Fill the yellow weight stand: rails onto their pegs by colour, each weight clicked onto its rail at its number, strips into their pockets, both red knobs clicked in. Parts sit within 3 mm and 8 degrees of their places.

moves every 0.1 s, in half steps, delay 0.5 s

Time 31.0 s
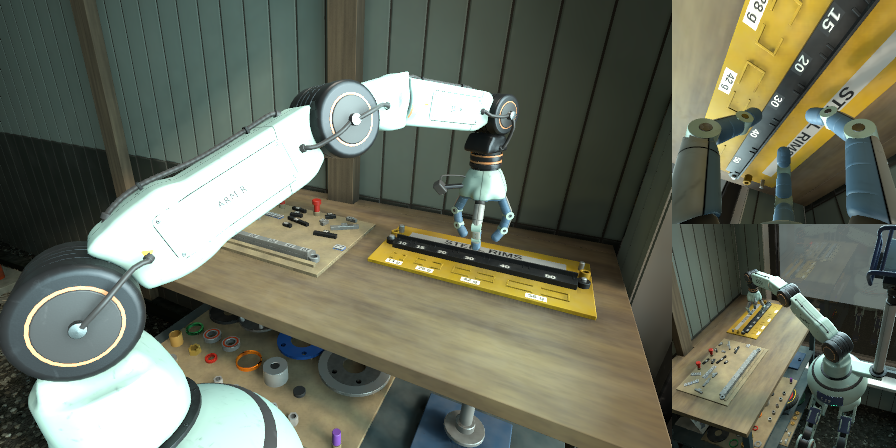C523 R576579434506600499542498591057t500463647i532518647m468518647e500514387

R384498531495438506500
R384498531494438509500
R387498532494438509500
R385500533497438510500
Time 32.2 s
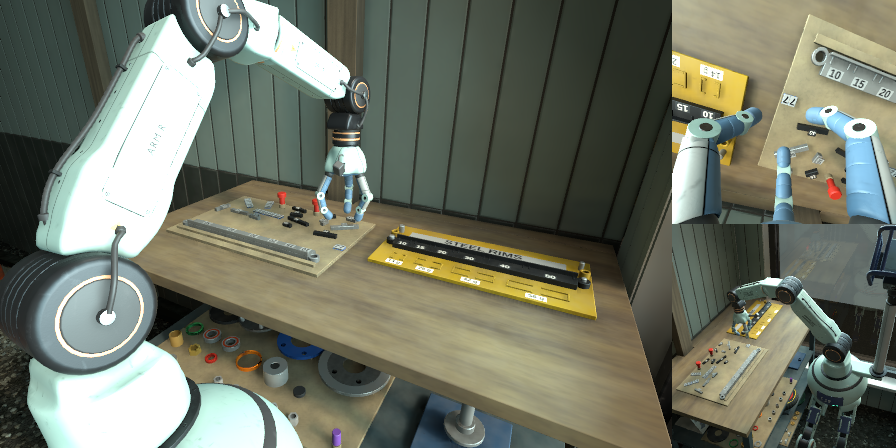C523 R503574453499600491420505560057t500463647i532518647m468518647e454484392

R385500533500438513500
R384500531500438513500
R383500534502438513500
R385500533503440515500
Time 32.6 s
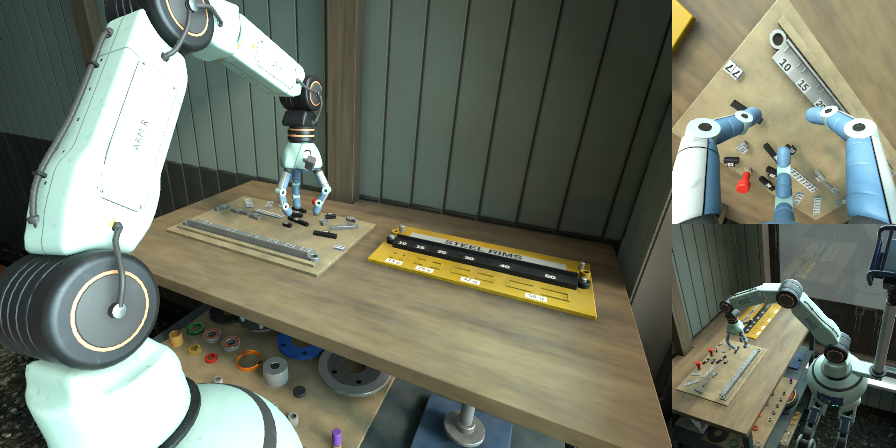C523 R477574459497599489401499516058t500462647i532518647m468518647e442483393

R385500533502440516500
R387502532501440514500
R397514529502446513500
R411526524504454512500
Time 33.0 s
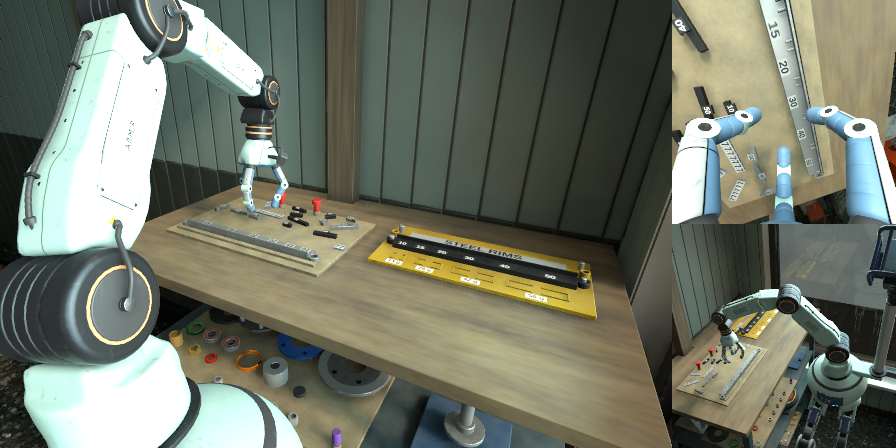C523 R451574466494599486406490468058t500462647i532518647m468518647e433484396

R445534516503470508500
R476536508501486504500
R492522503
hold
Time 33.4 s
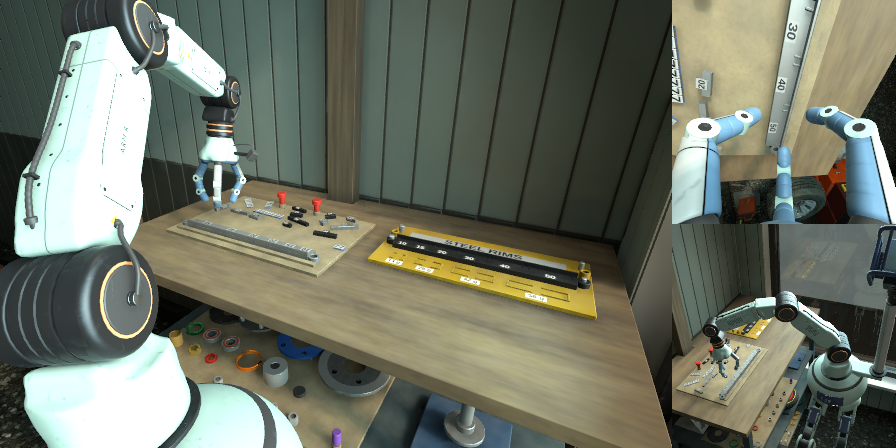C523 R425574473492598483432482429058t500462647i532518647m468518647e424489400

hold
R502500499 B499500500
B492500500
B478500501
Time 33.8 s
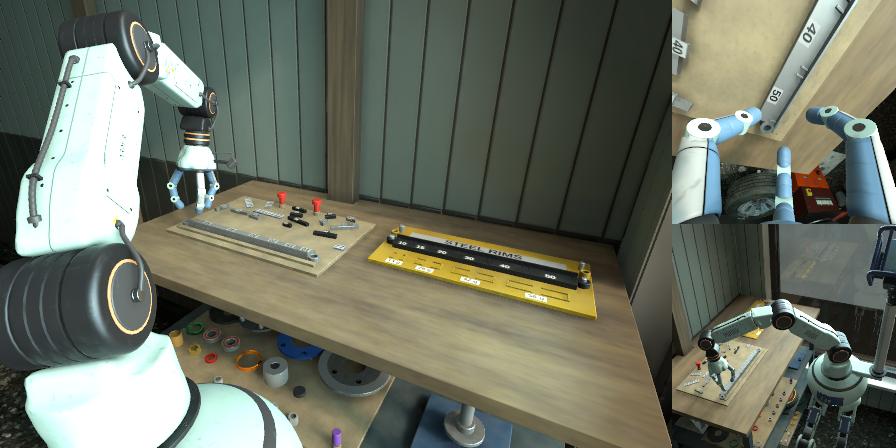C523 R412581476490598482452480414058t500462647i532518647m468518647e419494405

B462499501
B451499501
B445499501
R500500500 B445499501
